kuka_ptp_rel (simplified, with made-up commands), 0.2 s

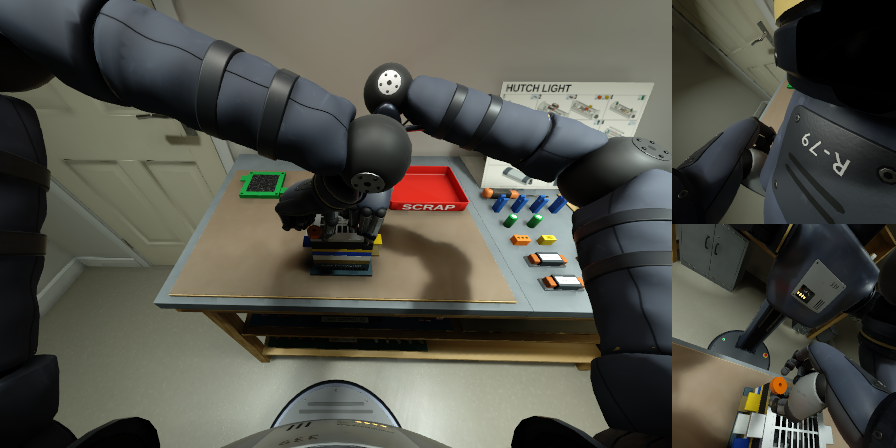R joints 96 27 -82 95 134 -101 -88, 395 -64 154, 0 1 -100, -96 27 1, 22, tips 16 21 125, 15 72 125, 6 44 72, -10 40 63, -21 40 56. L joints 127 9 -105 115 103 -101 151, 398 39 154, 0 0 -100, -59 -81 0, 20, tips 14 -22 124, 15 -72 125, 6 -43 71, -10 -41 63, -21 -39 57. Torso joints 616. Base. Head 0 48. Camera 129 0 466, 67 0 -74, 0 -100 0

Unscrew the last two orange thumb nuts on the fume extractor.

R: PTP_REL {A1 0.57, A2 4.62, A3 -0.42, A4 3.80, A5 -0.23, A6 8.33, A7 10.86}
R: SET_ring({ring_x 0.1, ring_y 0.2, ring_z 0.9})
R: SET_little({little_x -0.3, little_y 0.1, little_z 1.4})
L: PTP_REL {A1 -0.13, A2 3.58, A3 1.58, A4 5.47, A5 -7.04, A6 3.34, A7 -10.38}
L: GRIP(21.6)
L: SET_thumb({thumb_x 0.6, thumb_y 1.1, thumb_z 0.5})
L: SET_ring({ring_x 0.1, ring_y 0.0, ring_z 1.3})
L: SET_little({little_x -0.4, little_y -0.1, little_z 1.1})
